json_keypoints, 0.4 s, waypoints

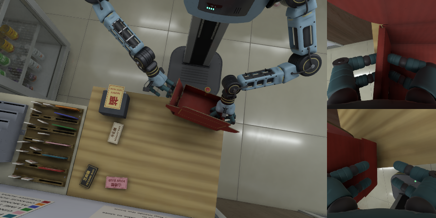R 427 -176 924, 42 48 -77, -16 -80 -58, 40, tips 19 -28 112, 19 28 113, -19 28 112, -19 -28 112. L 508 113 869, 60 9 -79, -13 -97 -20, 4, tips 19 15 107, 19 -5 109, -19 -3 107, -19 20 107. Base. Camera 714 -137 1919, -21 -4 -98, -16 99 0
{"right": {"points": [376.0, -233.3, 1016.6, 431.3, -151.7, 941.8, 421.8, -199.3, 906.8], "thumb": [18.8, -28.1, 112.3], "index": [18.6, 27.9, 112.6], "middle": [-18.6, 28.0, 112.4], "ring": [-18.6, -27.8, 112.2]}, "left": {"points": [436.2, 102.6, 964.3, 506.9, 101.2, 866.6, 509.9, 124.8, 871.5], "thumb": [18.7, 15.4, 107.1], "index": [18.6, -5.2, 108.6], "middle": [-18.6, -2.5, 106.8], "ring": [-18.6, 19.8, 107.4]}, "base": [0.0, 0.0, 0.000]}

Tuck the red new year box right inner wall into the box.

{"right": {"points": [391.1, -160.8, 1031.8, 445.5, -88.3, 947.6, 435.1, -139.3, 918.2], "thumb": [19.0, -28.2, 113.1], "index": [18.6, 27.9, 112.5], "middle": [-18.6, 27.6, 112.8], "ring": [-18.6, -28.8, 112.2]}, "left": {"points": [436.5, 103.8, 956.9, 507.6, 105.1, 859.7, 510.1, 124.5, 863.9], "thumb": [18.5, 10.6, 105.4], "index": [18.6, 1.9, 104.4], "middle": [-18.6, 1.4, 103.8], "ring": [-18.6, 17.7, 107.2]}}
